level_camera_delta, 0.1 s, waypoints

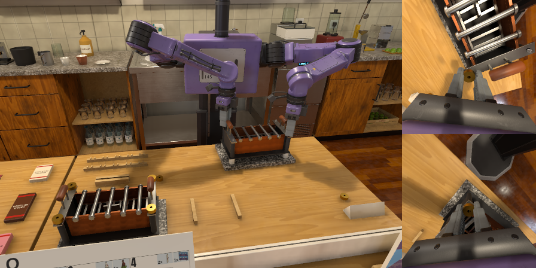R 101 494 974, 0 100 0, 49 0 87, 23. L 349 494 892, 1 100 0, 41 0 91, 25. Base. Camera 636, 0 49 87, 100 0 0

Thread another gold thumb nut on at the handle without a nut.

R500501499500601499497 L500502501500601500496 B499500499
